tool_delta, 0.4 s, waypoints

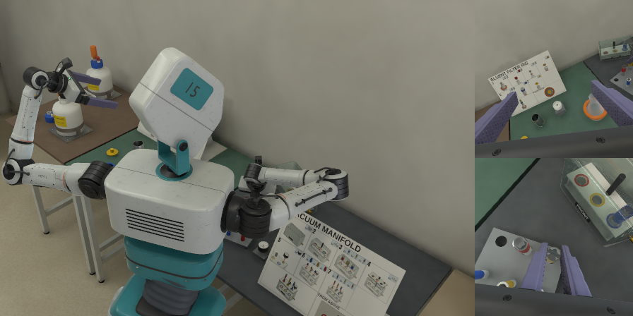R 115 1323 1546, 15 86 48, 96 0 -29, 23. L -442 910 1622, 65 51 57, 55 20 -81, 128. Base. Camera 1416, 1 59 81, 100 -2 0

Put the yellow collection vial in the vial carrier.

R541512470493500512494 L500500500 B500500500
